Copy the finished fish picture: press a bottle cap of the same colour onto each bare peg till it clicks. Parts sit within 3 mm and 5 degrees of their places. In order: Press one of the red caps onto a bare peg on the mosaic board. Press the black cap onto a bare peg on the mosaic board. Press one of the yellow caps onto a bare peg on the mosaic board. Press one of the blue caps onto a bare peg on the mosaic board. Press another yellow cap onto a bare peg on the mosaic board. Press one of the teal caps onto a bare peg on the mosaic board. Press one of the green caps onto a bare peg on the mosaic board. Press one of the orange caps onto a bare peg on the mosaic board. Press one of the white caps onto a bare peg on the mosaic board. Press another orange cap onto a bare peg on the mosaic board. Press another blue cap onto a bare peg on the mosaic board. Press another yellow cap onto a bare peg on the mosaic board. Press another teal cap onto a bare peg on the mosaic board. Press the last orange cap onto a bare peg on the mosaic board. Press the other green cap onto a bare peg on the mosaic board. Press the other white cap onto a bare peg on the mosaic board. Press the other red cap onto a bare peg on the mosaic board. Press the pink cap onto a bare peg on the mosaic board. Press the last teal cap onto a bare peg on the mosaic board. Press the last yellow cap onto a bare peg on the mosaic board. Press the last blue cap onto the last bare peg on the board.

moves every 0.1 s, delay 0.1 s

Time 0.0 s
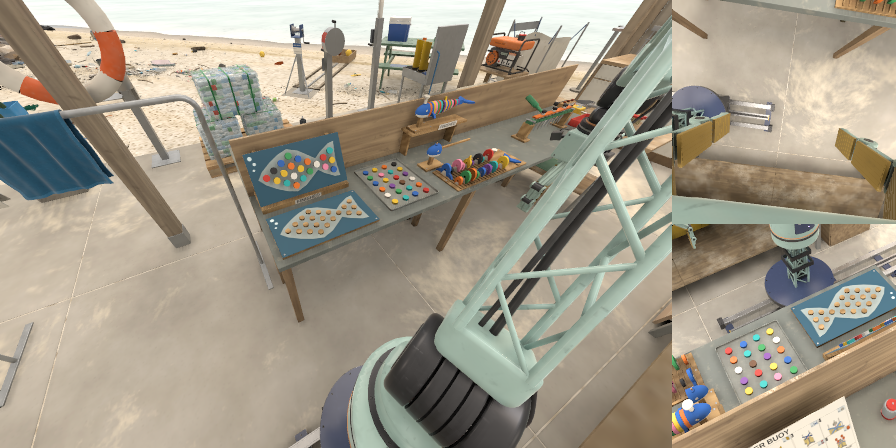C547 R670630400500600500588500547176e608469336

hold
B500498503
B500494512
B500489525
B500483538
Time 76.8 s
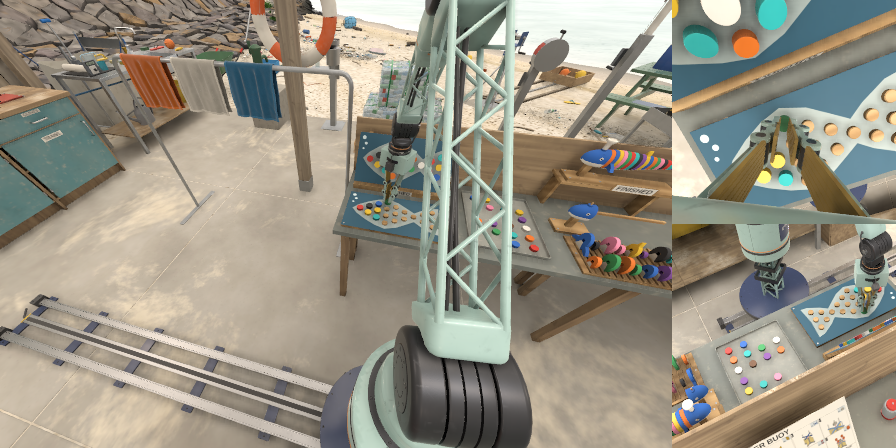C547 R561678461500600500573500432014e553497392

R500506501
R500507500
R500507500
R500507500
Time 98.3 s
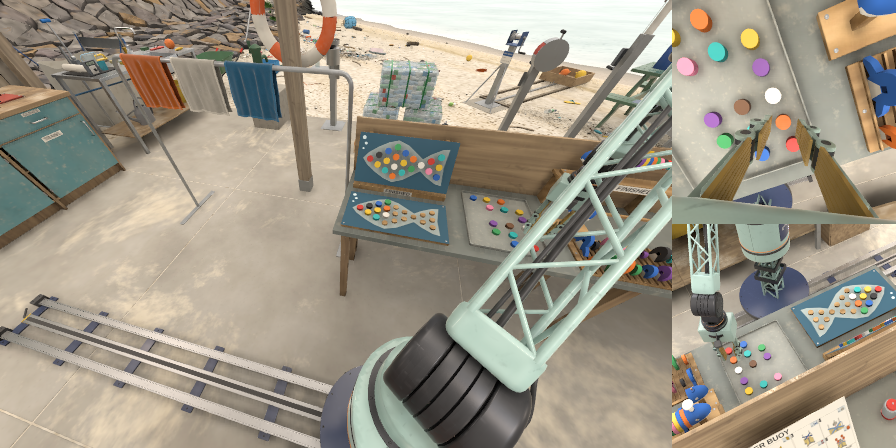C547 R703678408499600500573501432046e642508355

hold
R500507501
R499513501
R499516501
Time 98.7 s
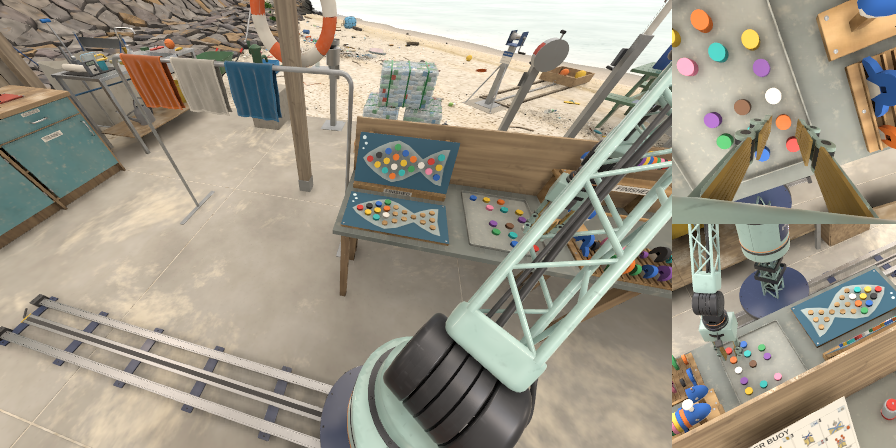C547 R703679408500600500573500432046e642508355

R500511500500500500460
R500506500501500500460
R500504500501500500460
R500501500500500500460
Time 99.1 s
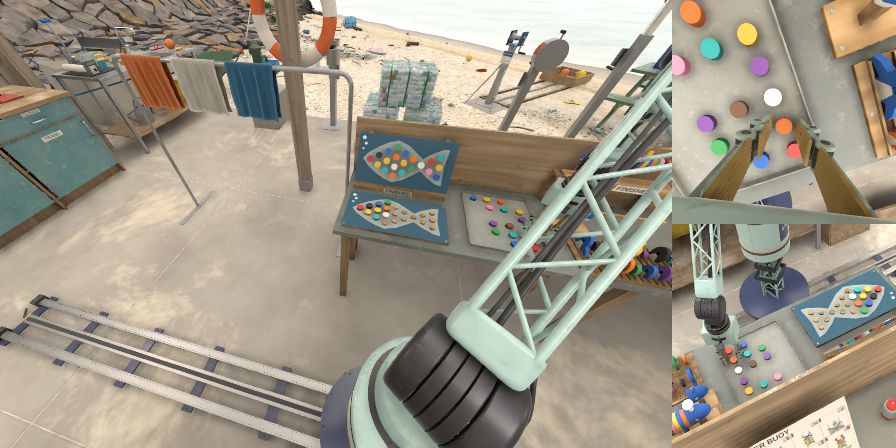C547 R703684408500600500573500432040e643511356

hold
hold
hold
hold
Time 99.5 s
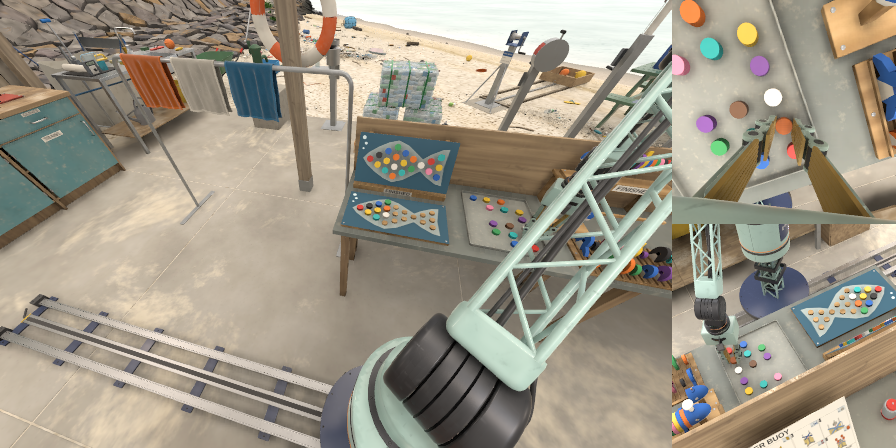C547 R703684408500600500573500432029e643512356

hold
R497489500
R493477501
R479467503
R466469505
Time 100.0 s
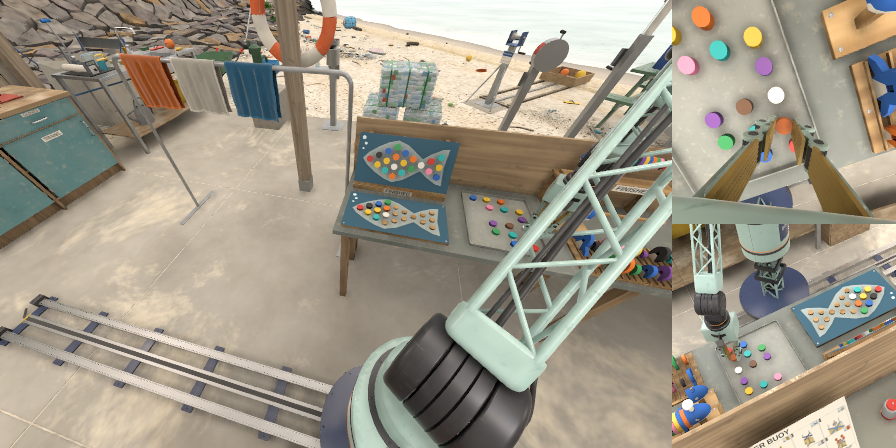C547 R701678409500600500573500432029e641508355

R453478506
R447488507
R444497508
R444499508
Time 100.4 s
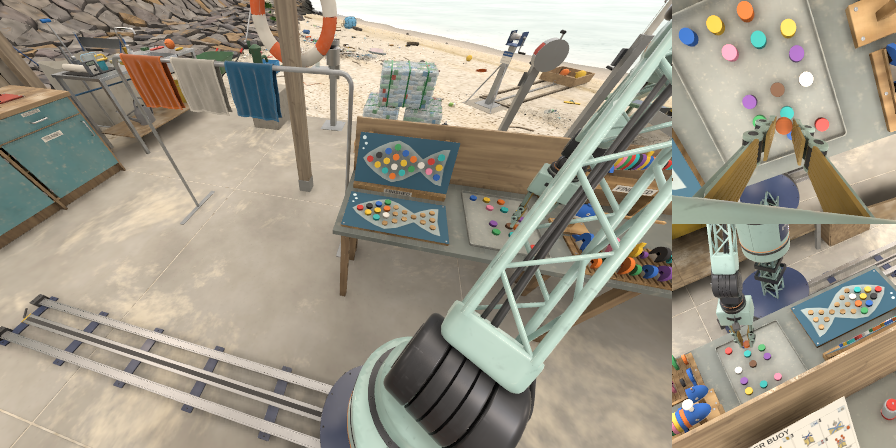C547 R681670411501600500573499432029e629496355

R444501508
R444501508
R444500508
R444500507
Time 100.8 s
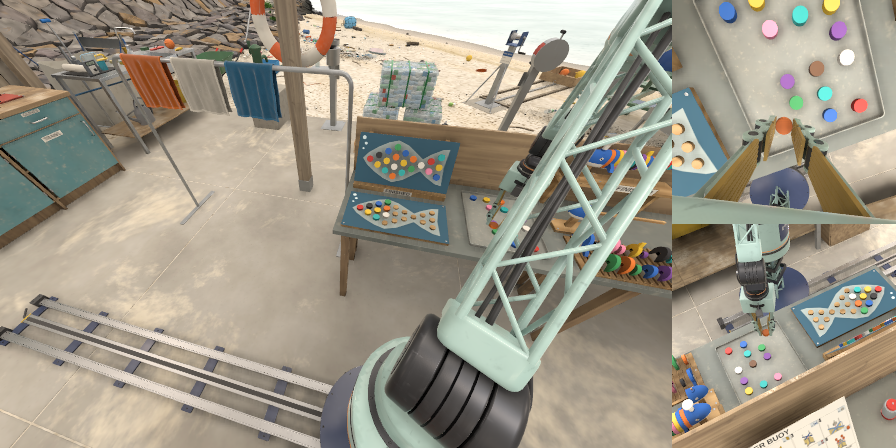C547 R658670414501600500573499432029e616490360

R444500508
R444500508
R444501508
R444500508
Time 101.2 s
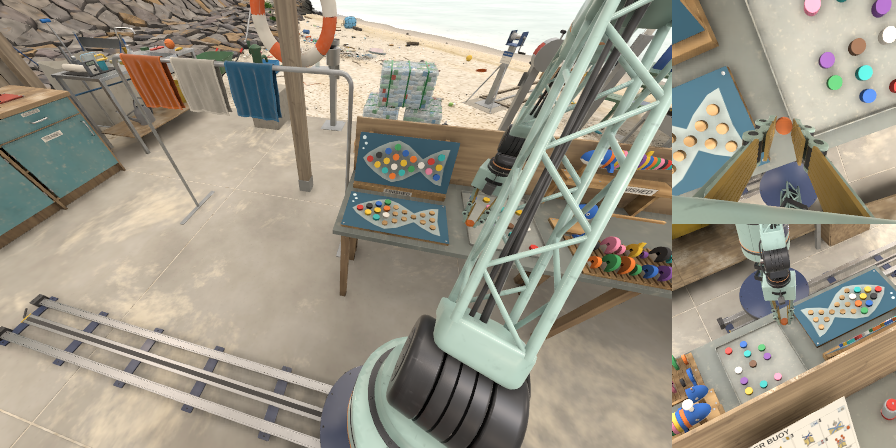C547 R635670417501600500573499432029e602485364

R444500508
R444501508
R444501508
R444500508
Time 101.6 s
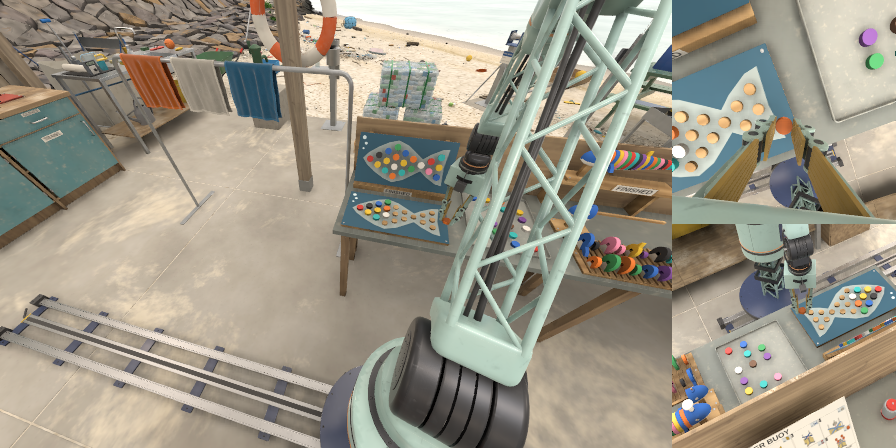C547 R611670420502600500573499432029e588482368

R444500508
R444500508
R444501508
R444500508
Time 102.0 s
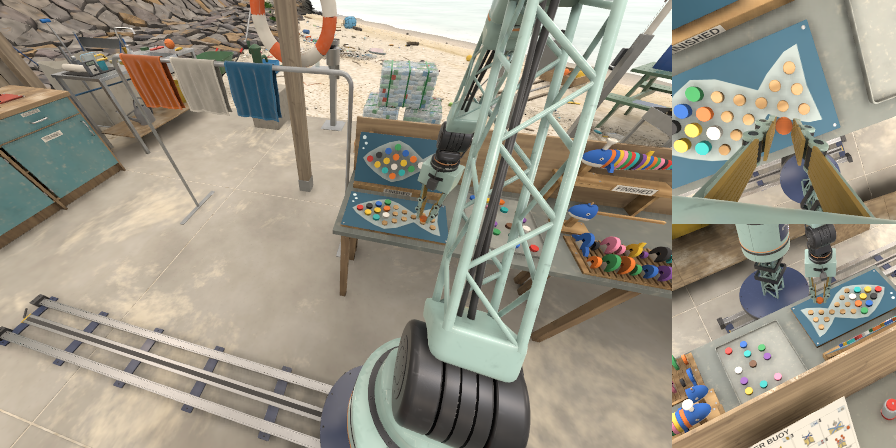C547 R588670423502600500573499432029e573480371

R444501508
R444502508
R448506508
R453509507
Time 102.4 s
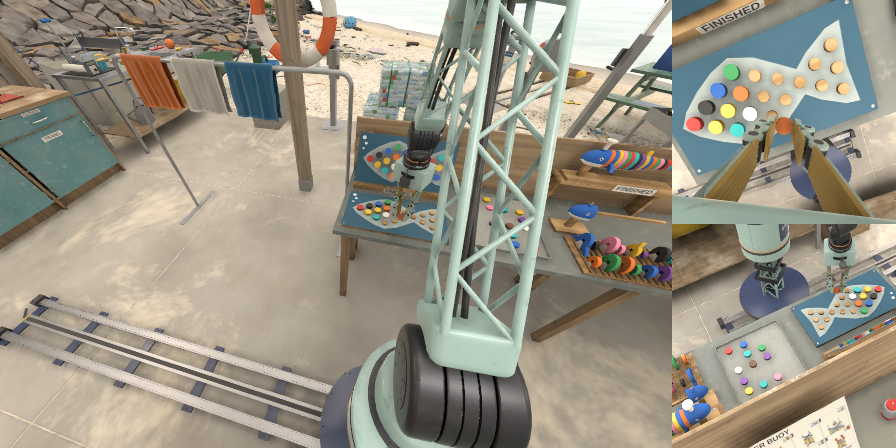C547 R565670426502600500573499432029e558479374

R466514505
R480515503
R492511502
hold
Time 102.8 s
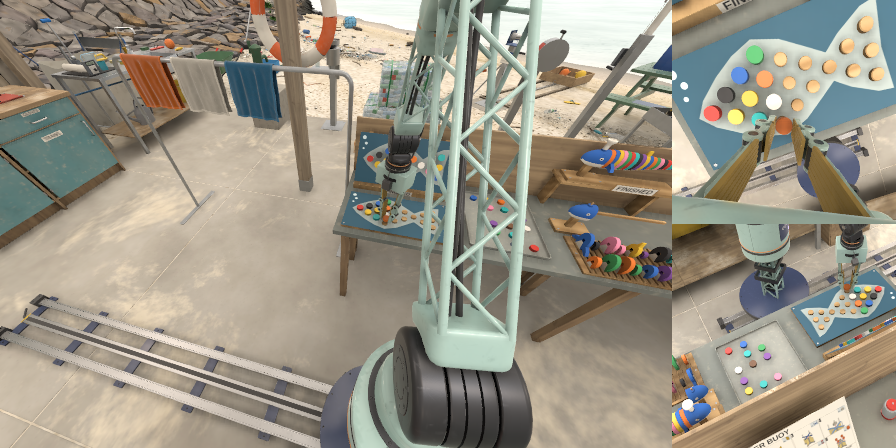C547 R553675427501600499573499432029e548482379

R500501500
hold
hold
hold
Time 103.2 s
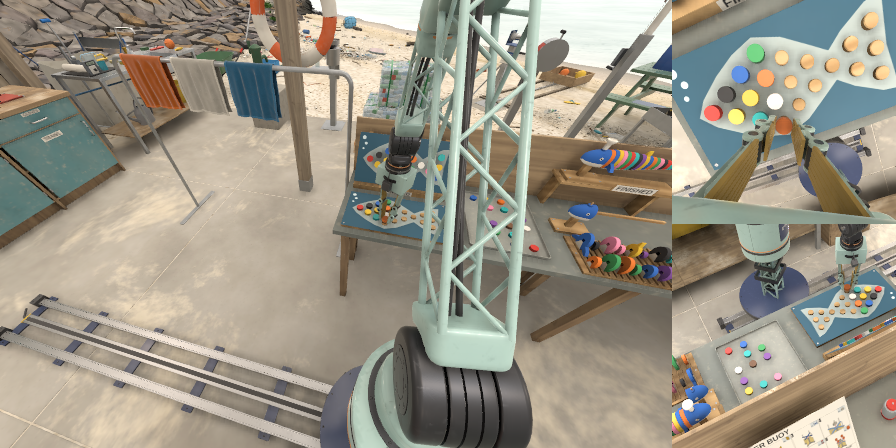C547 R553676428500600500573500432029e549483380

R500505500
R500510500
R500511501
R500508500
R500507500
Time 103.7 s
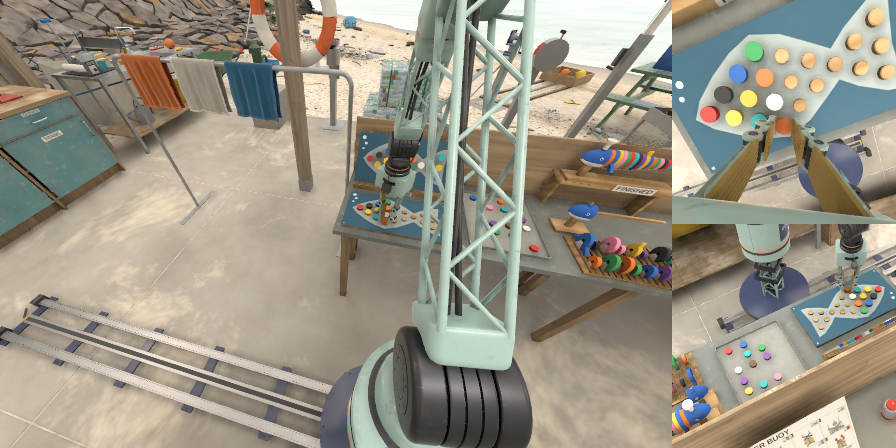C547 R553679428500600500573500432029e549486382

R500509500
R500510500
R500510500
R500511500
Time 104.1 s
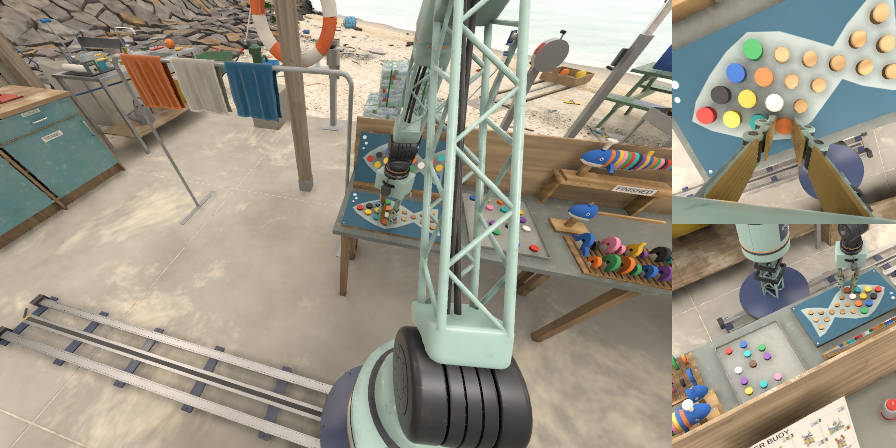C547 R553681428500600500573500432029e549487384

hold
hold
hold
R500503500
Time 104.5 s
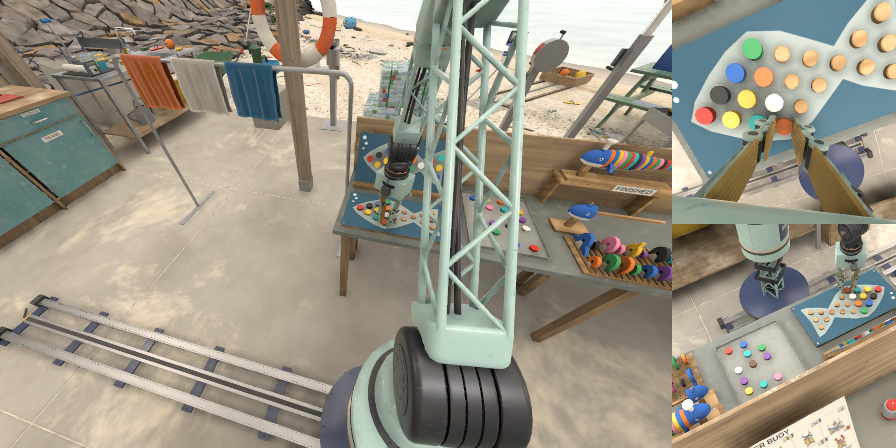C547 R553682428500600500573500432030e549488384

R500498500
hold
hold
hold
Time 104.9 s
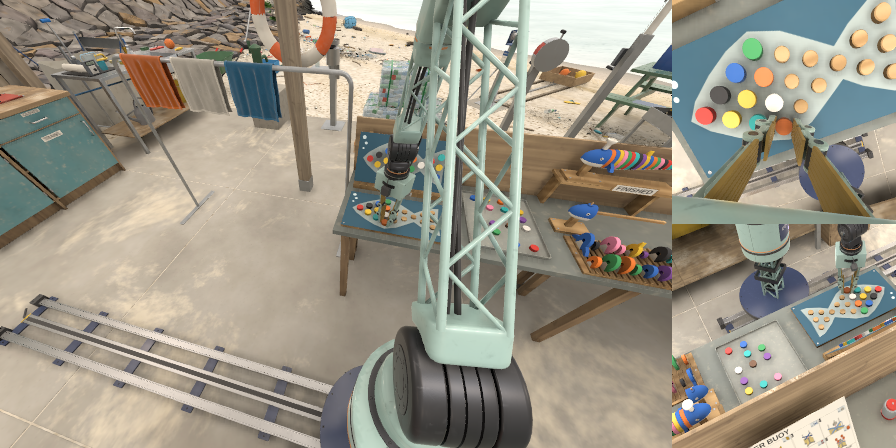C547 R553682428500600500573500432030e549487384

R500498500500501500510
R500498500500501500505
hold
hold
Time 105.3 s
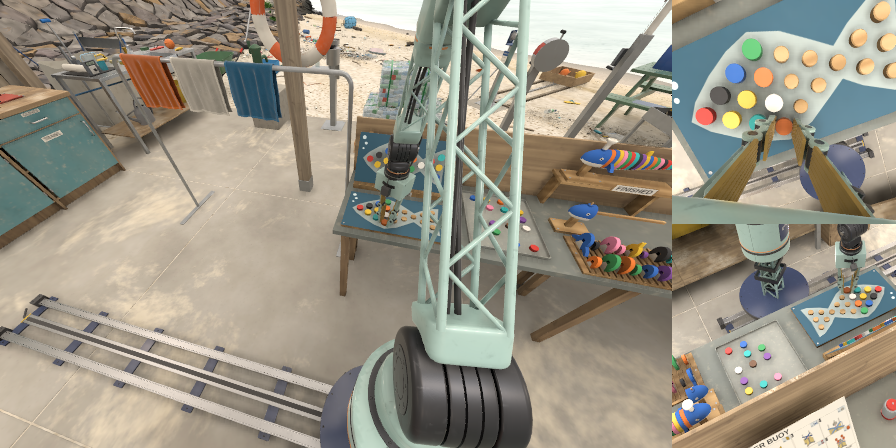C547 R553681428500600500573500431036e549487384

R500495500
R500486500
R507478501500500500511
R518475503
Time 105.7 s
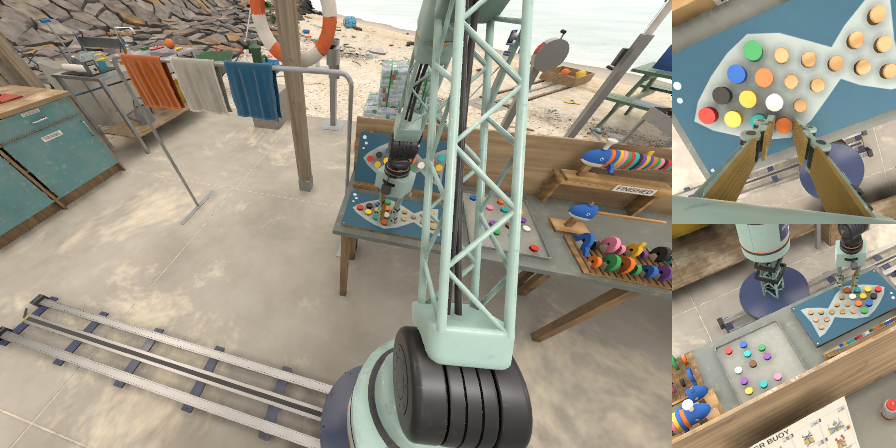C547 R553679428500600500573500431035e549485382

R534479505
R547487507
R555494509
R557499510
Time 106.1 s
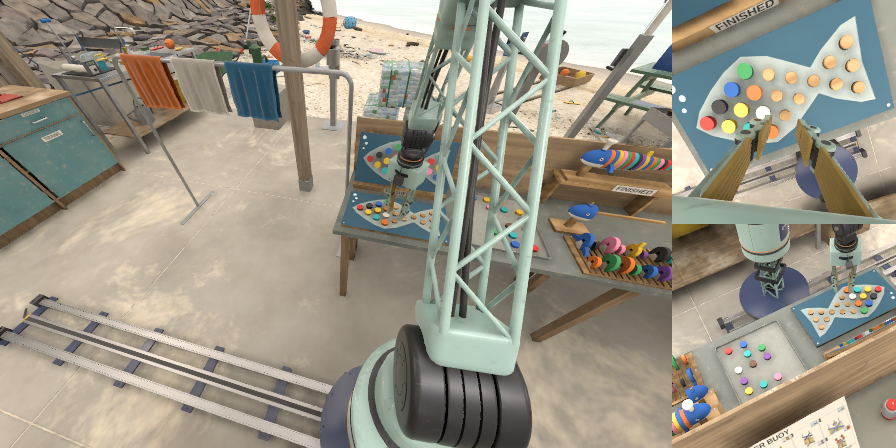C547 R565670430499600500573501431046e557481376

R558500511
R558501512
R557501512
R557501514
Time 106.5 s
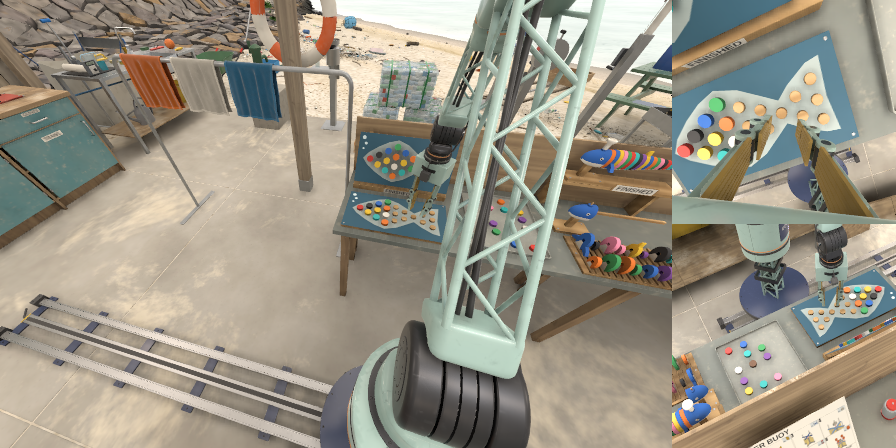C547 R589670434498600499573501432046e573484376

R557501515
R556500516
R556501518
R555501520
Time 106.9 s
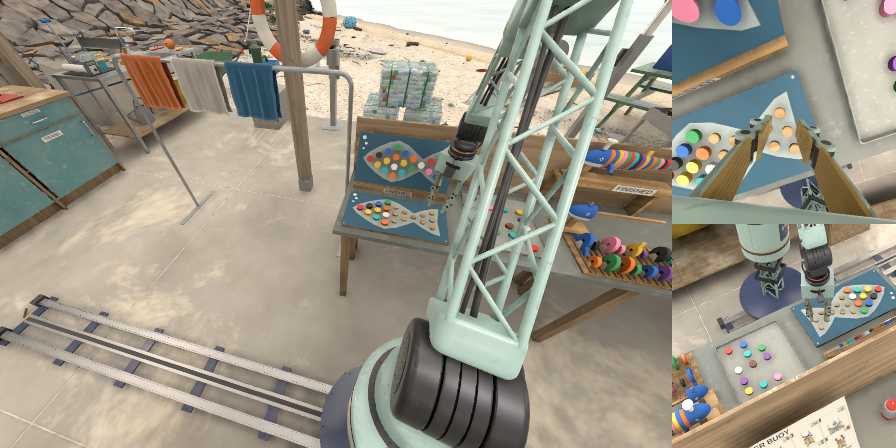C547 R612670440498600499573501432046e587490377

R555501522
R554501523
R553501525
R552501527
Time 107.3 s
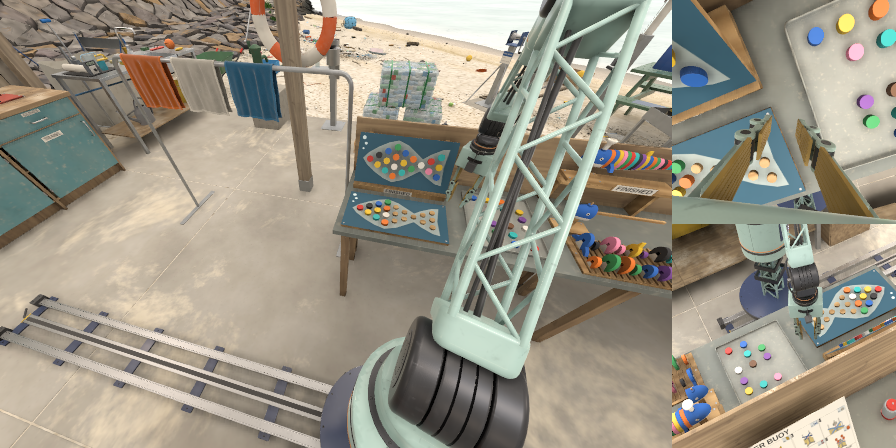C547 R635669449498600499573501431046e599498379

R551502531
R549503533
R544507534
R539512533
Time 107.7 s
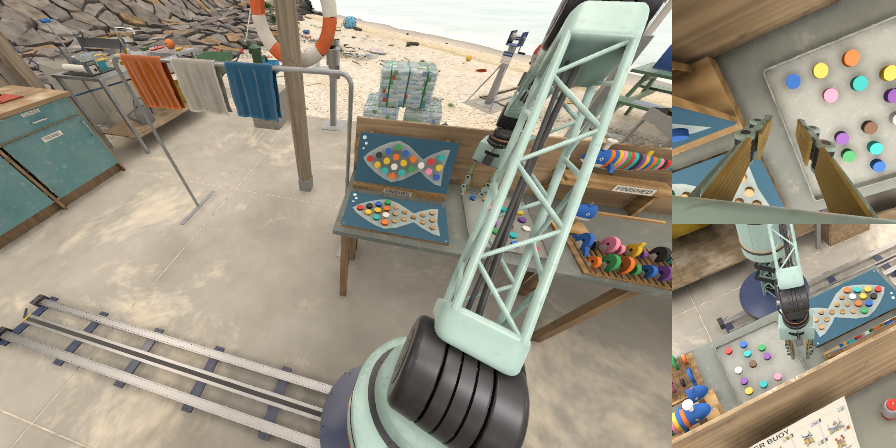C547 R656670461498600498573501431046e611511384

R529517528
R517521519
R507517509
R502509504
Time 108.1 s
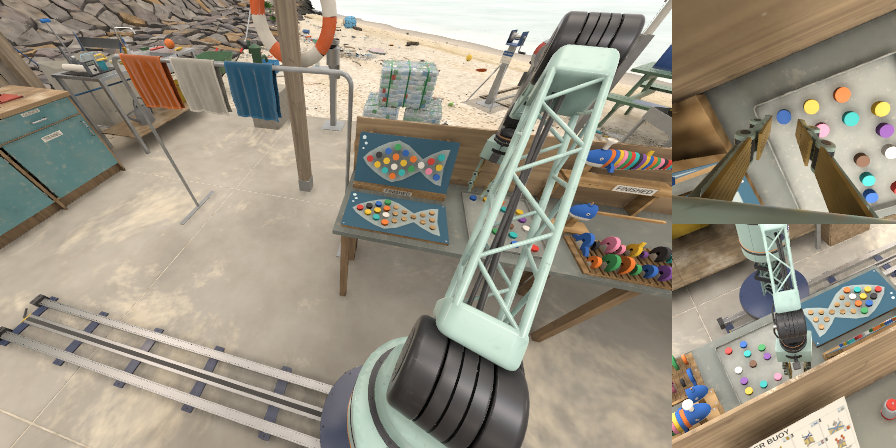C547 R669676472498600498573500431046e618527390

hold
hold
hold
hold
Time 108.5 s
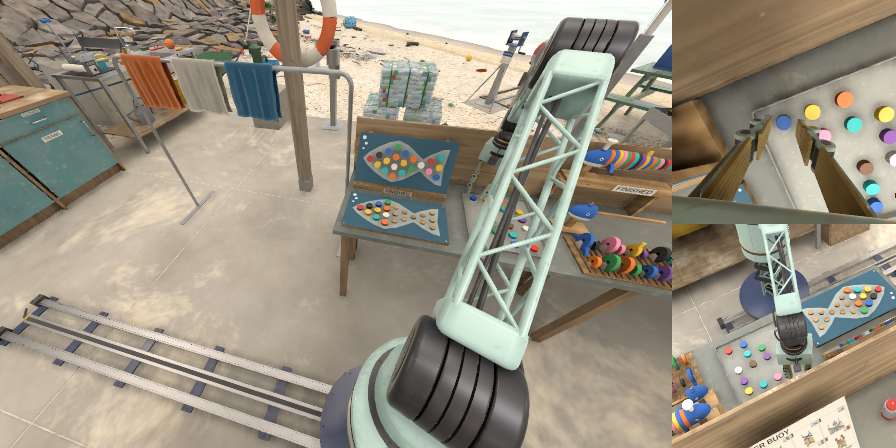C547 R669678473499600500573500431046e618528390

R500507500
R499513500
R499515500
R499511500500500500460
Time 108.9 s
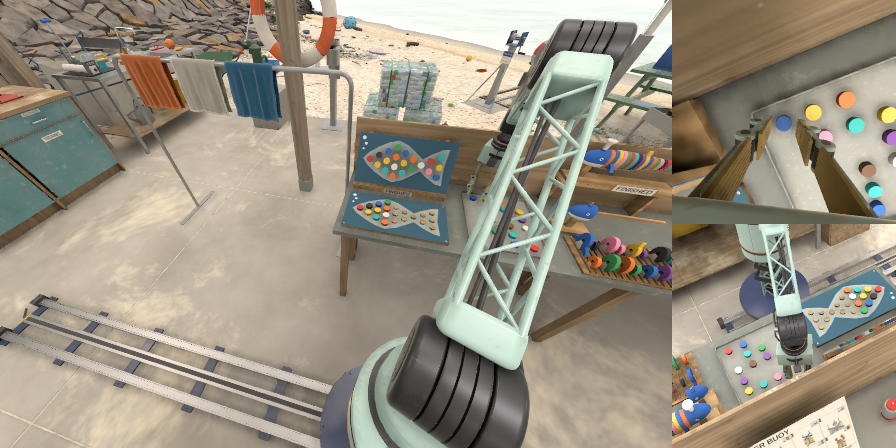C547 R669681473500600500573500431046e618529391

R500506500500500500460
R500504500500500500460
R500501500501500500460
R500500500501500499469
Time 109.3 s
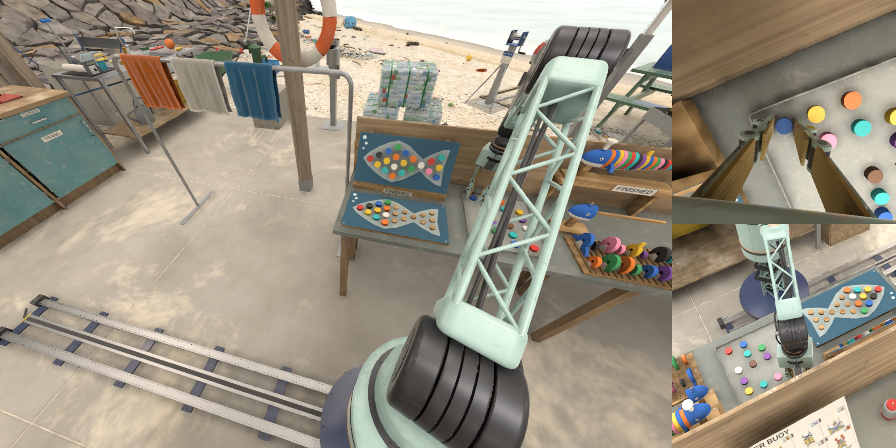C547 R669684473499600499573500431030e618531392

hold
hold
hold
hold
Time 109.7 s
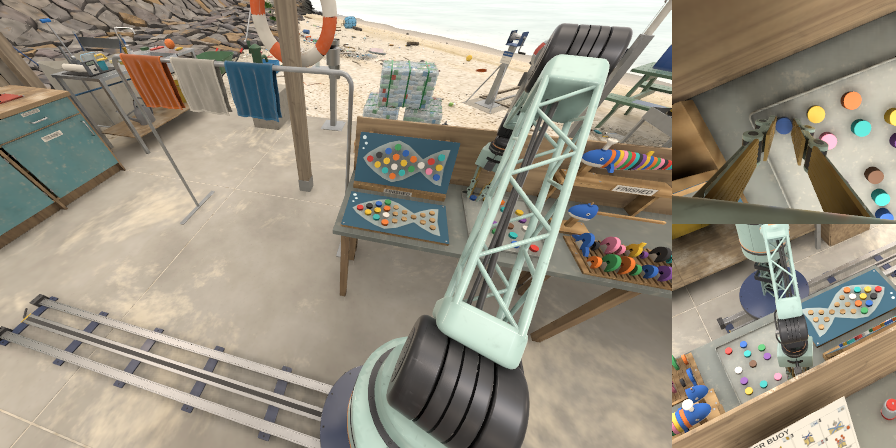C547 R669684473500600500573500431029e618530391

R499488498
R495476494
R485467483
R475470473
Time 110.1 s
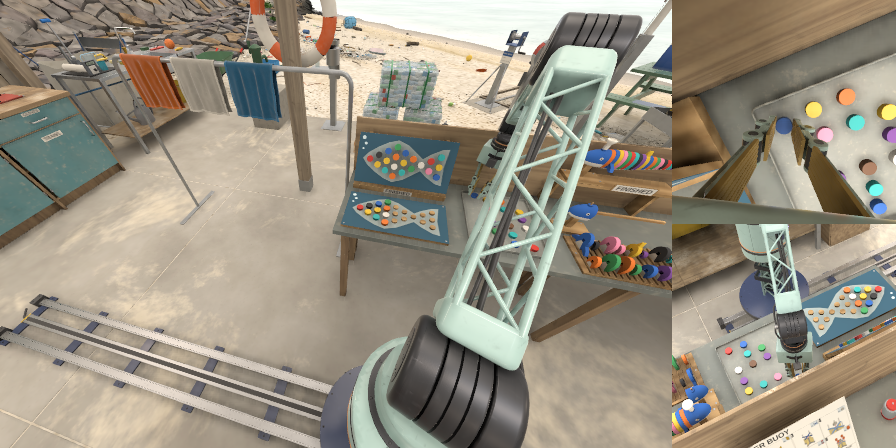C547 R668678471501600501573500431029e617526390

R464478467
R457488466
R452497469497500502500
R449499473
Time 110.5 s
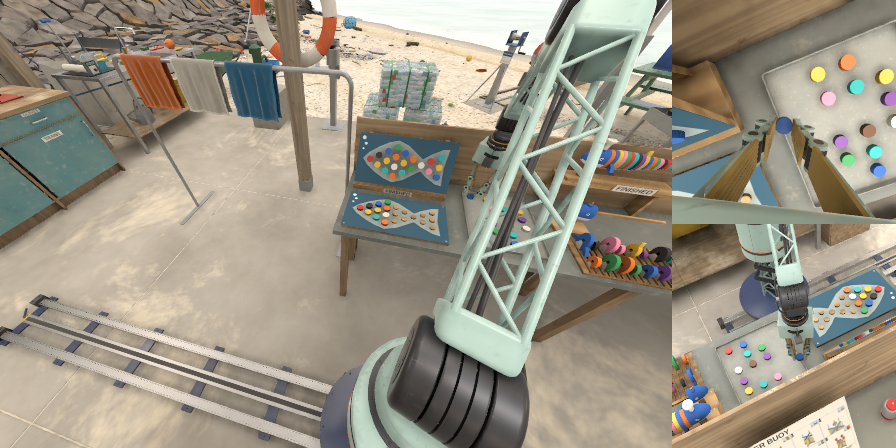C547 R652670458502600502573500431029e608507381

R446500479
R444501483
R443500488
R442500492
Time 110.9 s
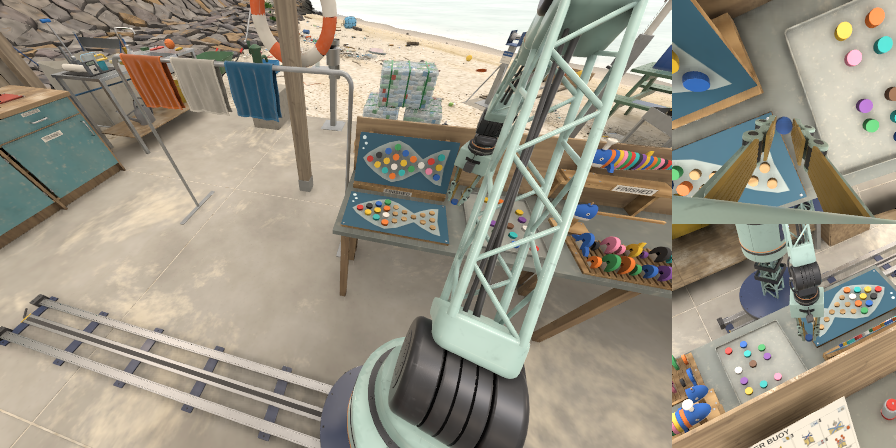C547 R630670449501600501573500431029e597497379

R442501496
R442501499
R441500503
R441500506
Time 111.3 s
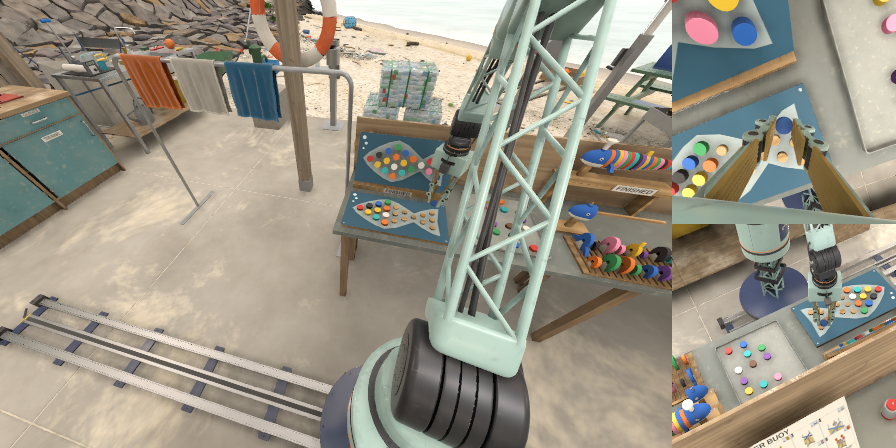C547 R606670447501600500573499431029e583491380

R442501508
R443502509
R446505510
R452509511
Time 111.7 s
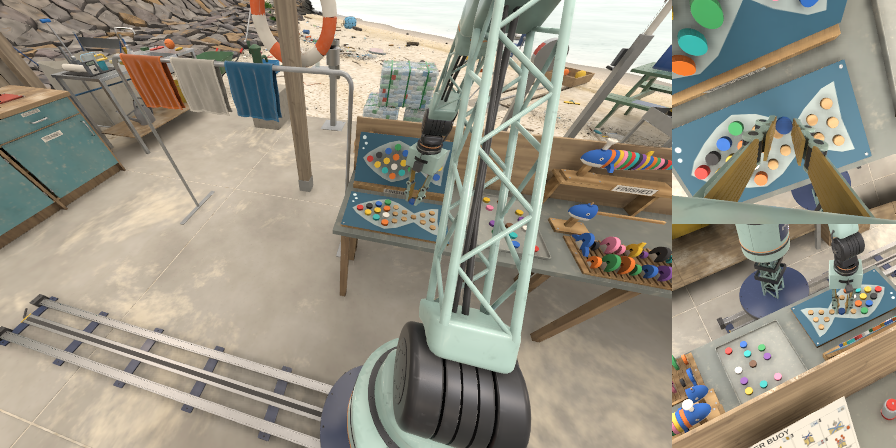C547 R582670450501600500573499431029e568489383

R466514509
R480516505
R492512503
hold
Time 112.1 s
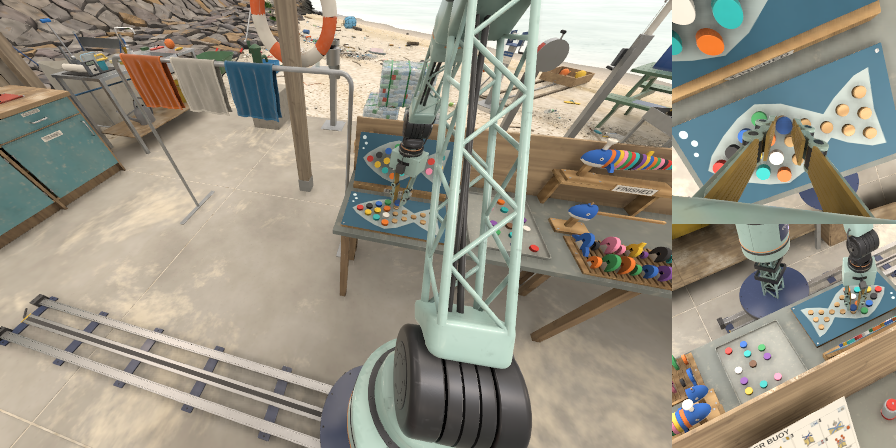C547 R569675453501600499573499431029e559493387

R500500500
hold
R500501500
R500505500
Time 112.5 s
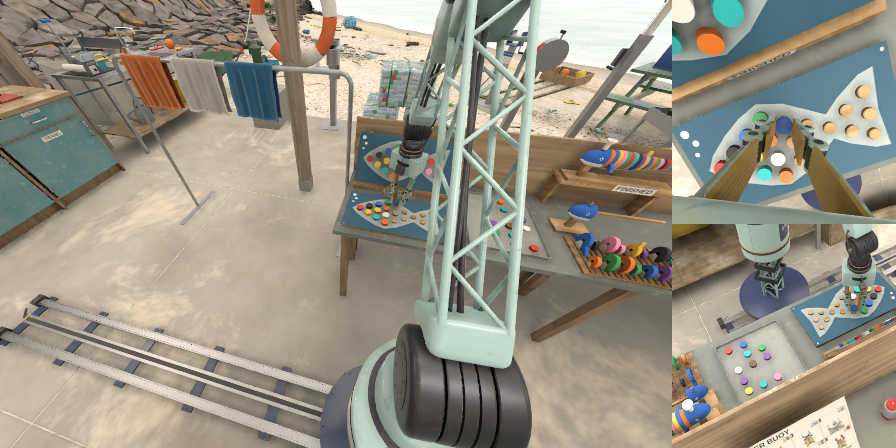C547 R569676453500600500573500431029e559493388

R500510500
R500511500
R500509500
R500508500
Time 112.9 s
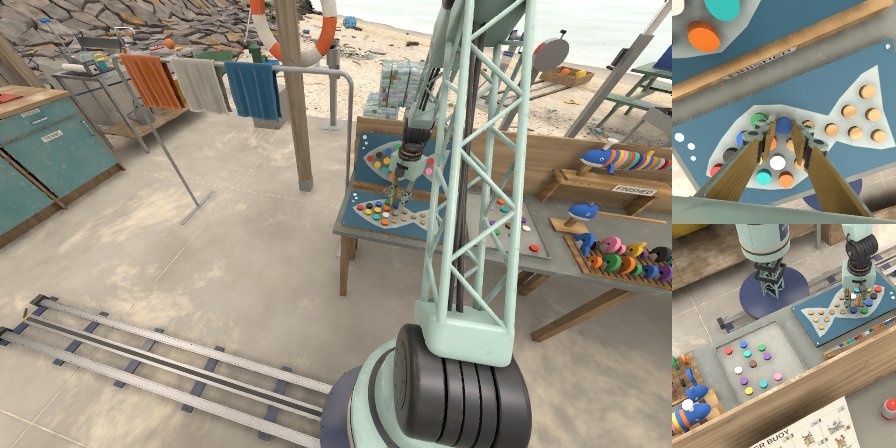C547 R569679453500600500573500431029e559495390

R500509500
R500509500
R500510500
R500511501
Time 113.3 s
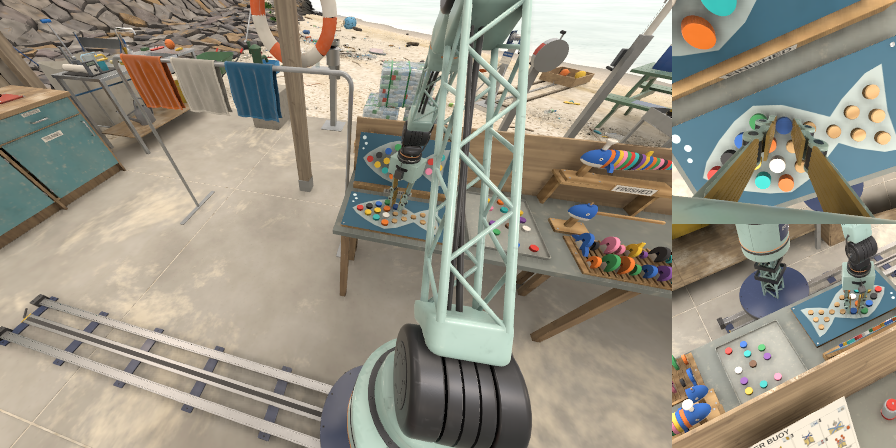C547 R569681453500600500573500431029e560497391

hold
hold
R500509500
R500508500
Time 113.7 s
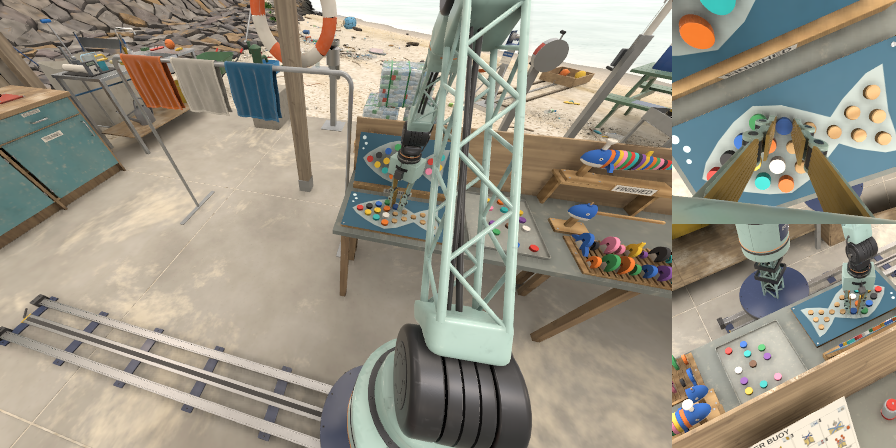C547 R569682453500600500573500431030e560497392

R500503500
R500498500
hold
hold
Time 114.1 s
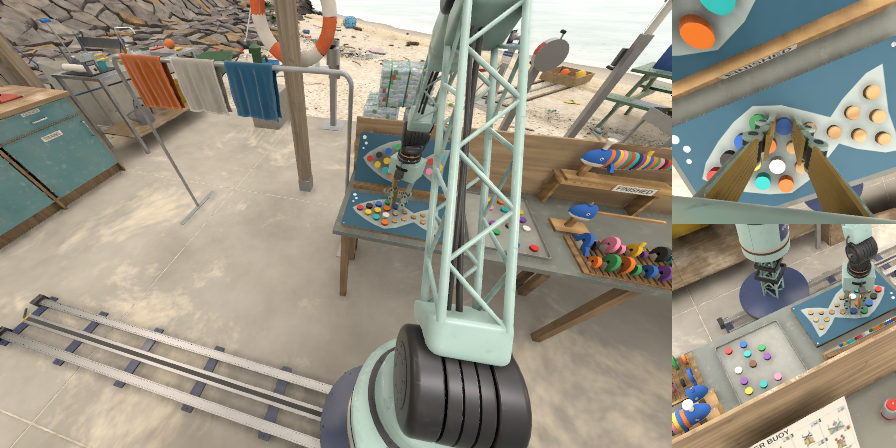C547 R569682453500600500573500431030e560497391

hold
R500498500500500500510
R500498500500500500505
hold
hold
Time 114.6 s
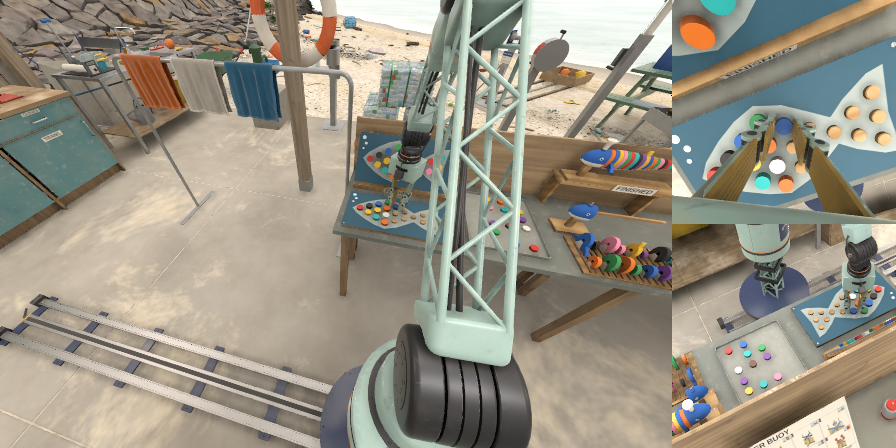C547 R569681453500600500573500432038e560497391

R500495500
R500486500
R506478499500500500511
R516476496
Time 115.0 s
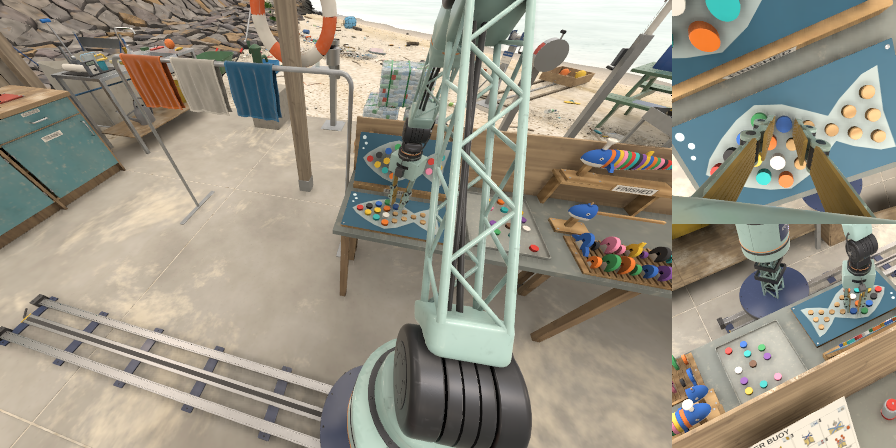C547 R569677453500600500573500432035e559495390

R530480493
R543486491
R551494491
R555499492
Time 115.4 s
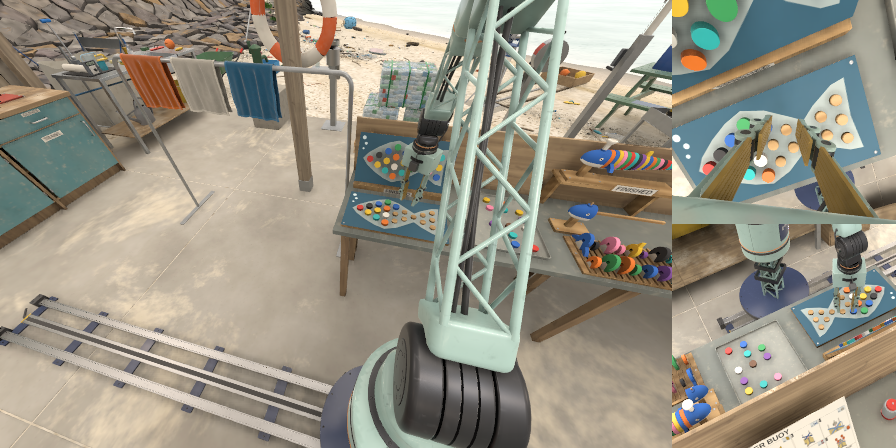C547 R583670450499600500573501432046e566490383

R554499494
R555500496
R554501498
R555501500
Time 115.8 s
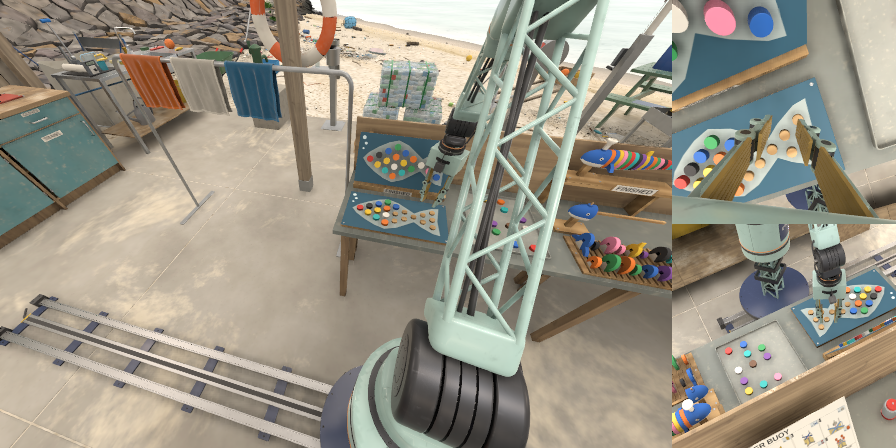C547 R606670448498600500573501432046e581491381

R554501503
R555500505
R555500507
R554500509
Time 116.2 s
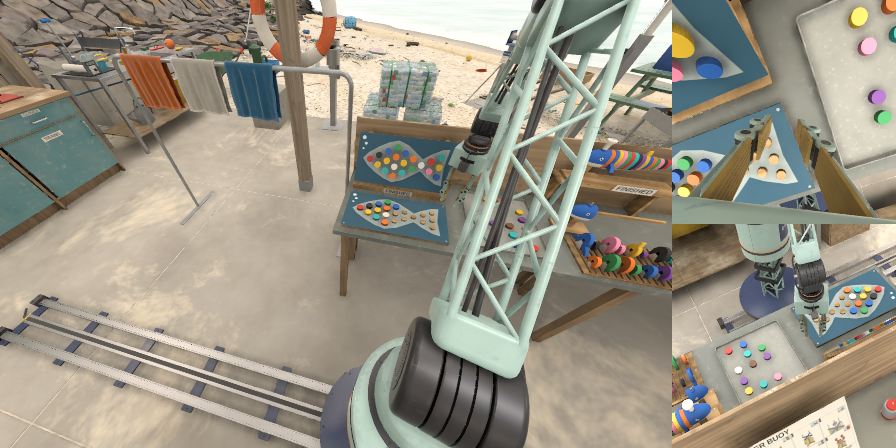C547 R629670449498600499573501432046e594496380

R553501511
R553501513
R553501516
R552500518
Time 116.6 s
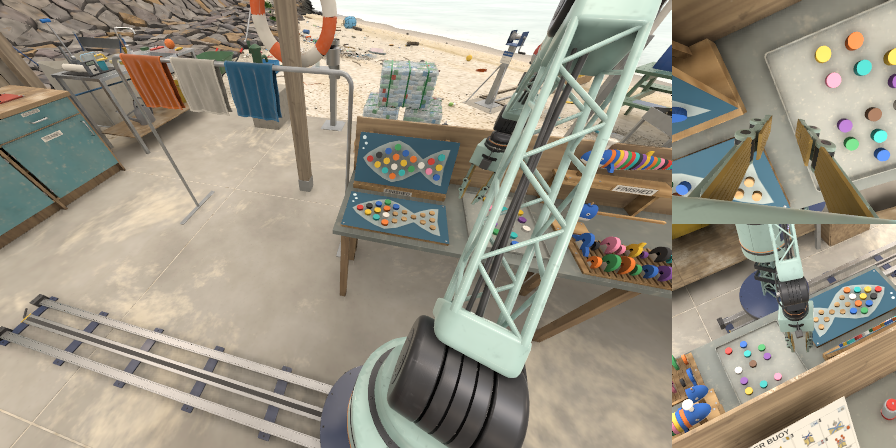C547 R651670454498600499573501432046e607504380

R551502520
R550502522
R547507523
R542512523
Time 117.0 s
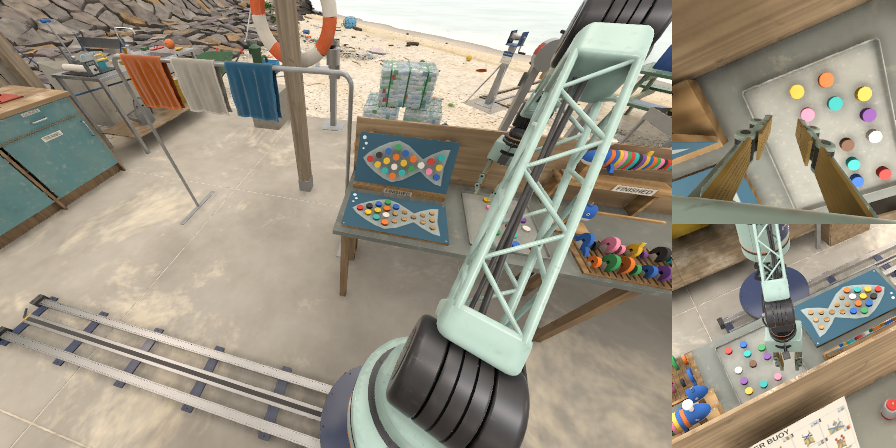C547 R672670463498600499573501432046e618517383

R532517518
R519520512
R508516506
R502508503
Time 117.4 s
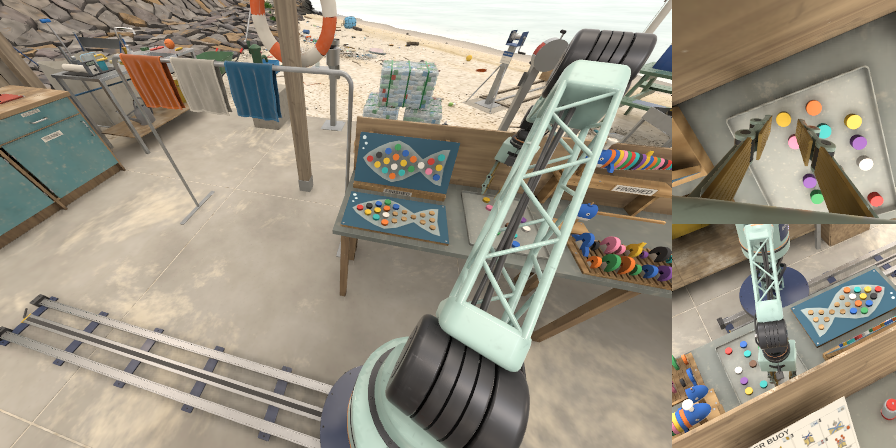C547 R684677469498600499573500431046e626532387

R499501501
hold
hold
hold
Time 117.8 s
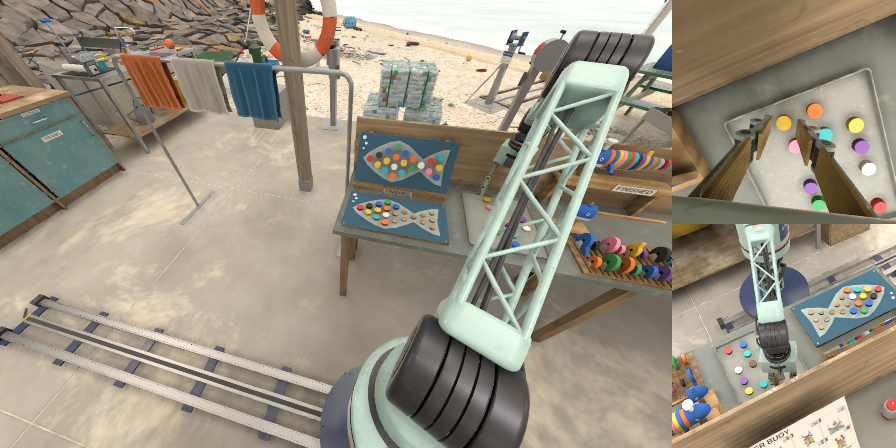C547 R684678469500600500573500432046e626532387

R499507500
R499513499
R500515499
R500511500500500500460
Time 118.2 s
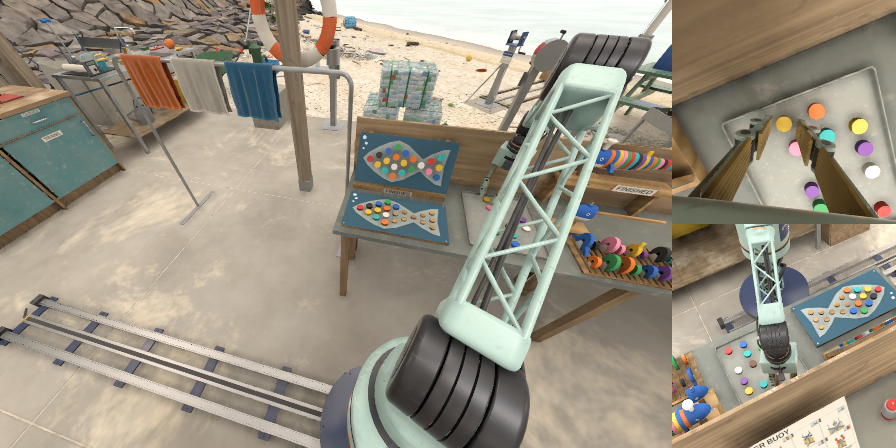C547 R684681469500600500573500432046e626533388

R500506501500500500460
R500504500500500500460
R500501500501500500461
hold
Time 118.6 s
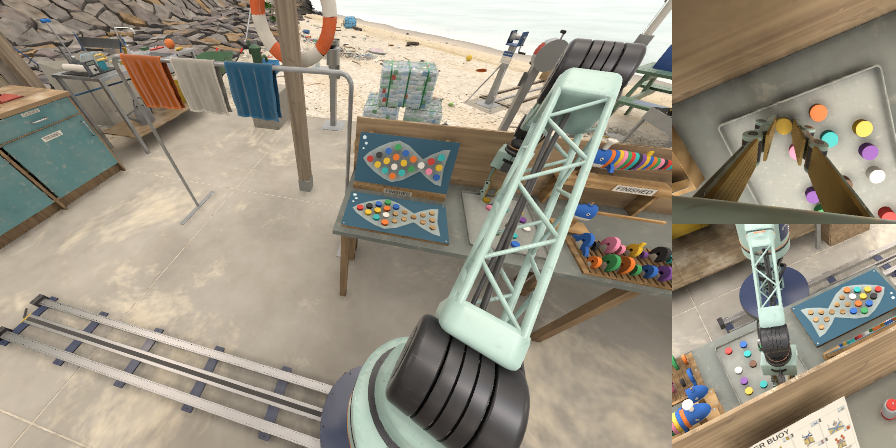C547 R684684469500600500573500432030e627536389

hold
hold
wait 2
R498488499
R493476496
